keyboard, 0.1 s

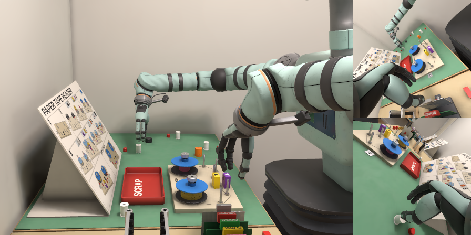R -111 374 1180, 0 100 -1, -16 -1 -99, 27, tips 12 20 105, 20 59 106, 6 60 105. L 125 266 644, 0 100 0, 42 0 -91, 33, tips 13 -17 104, 18 -62 105, 3 -62 105. Base. Camera 438, 1 25 97, 100 -3 0

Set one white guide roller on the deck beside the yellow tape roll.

R> a4 f1 w4 L> x1
